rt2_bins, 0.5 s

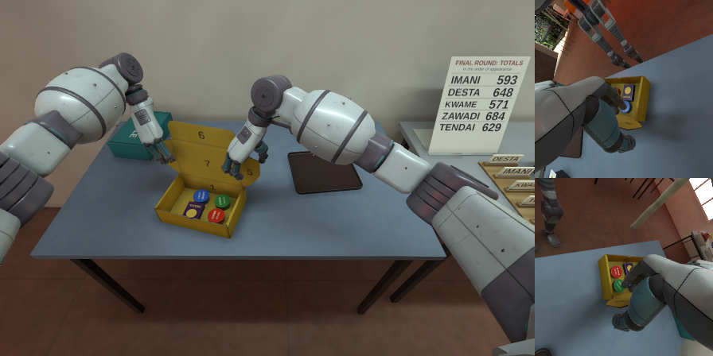R 704 -61 188, 28 -14 -95, -35 91 -23, 65, tips 21 16 153, 30 100 155, 6 101 154. L 835 214 189, 28 -13 -95, 92 31 23, 64, tips 21 -16 153, 30 -101 155, 6 -100 155. Base. Head -10 47. Camera 131 -14 750, 67 -12 -73, -17 -98 0

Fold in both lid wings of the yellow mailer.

0 132 135 127 128 128 128 116 128 128 128 128 128 128 128 128 128 126 121 127 128 128 127 117 128 128 128 128 128 128 128 128 128 128 128 128 128 128
